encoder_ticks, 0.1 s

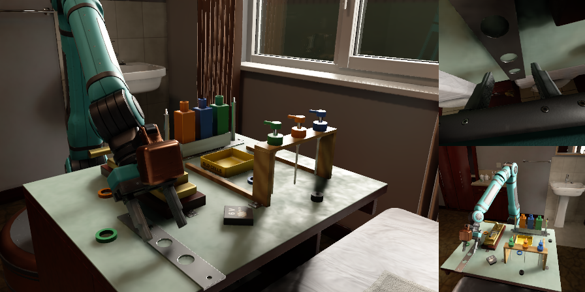R joints 17 5 116 29 21 -38, 779 -182 35, 66 -3 -75, 5 100 0, 60. Camera 1263 -513 386, -68 65 -33, 69 73 1
2244,2108,3364,2376,2282,1614,60

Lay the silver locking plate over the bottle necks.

2243,2107,3365,2383,2279,1609,60
